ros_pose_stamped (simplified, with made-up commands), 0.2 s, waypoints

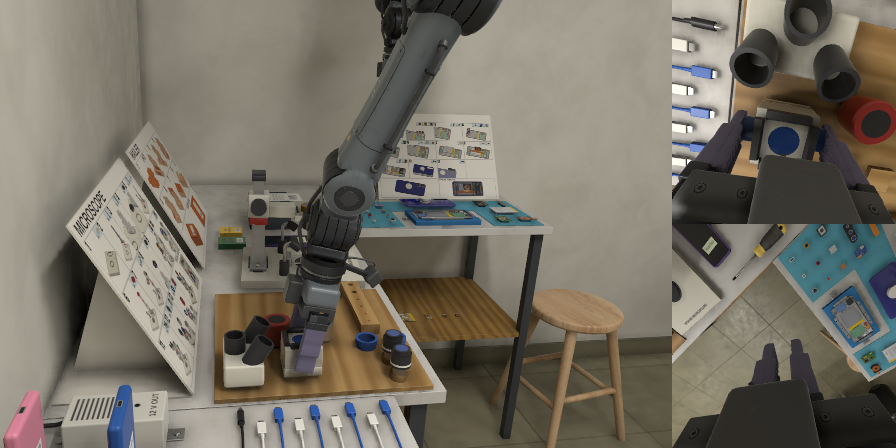R 300 -300 335, 0 0 -100, 0 -100 0, 17. L 239 426 46, 18 10 -98, 51 -86 0, 82. Base. Camera -65 1187 515, 30 -90 -31, -94 -33 5
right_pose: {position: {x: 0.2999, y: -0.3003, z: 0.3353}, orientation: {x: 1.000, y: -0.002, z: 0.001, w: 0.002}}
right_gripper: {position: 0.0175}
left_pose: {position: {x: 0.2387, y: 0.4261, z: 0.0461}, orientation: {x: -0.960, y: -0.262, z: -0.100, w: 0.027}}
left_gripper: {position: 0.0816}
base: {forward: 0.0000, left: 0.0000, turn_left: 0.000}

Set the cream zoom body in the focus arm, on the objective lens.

right_pose: {position: {x: 0.2999, y: -0.2998, z: 0.3351}, orientation: {x: 1.000, y: -0.002, z: 0.001, w: 0.002}}
left_pose: {position: {x: 0.2530, y: 0.3879, z: 0.1188}, orientation: {x: -0.962, y: -0.255, z: -0.097, w: 0.026}}
left_gripper: {position: 0.0716}
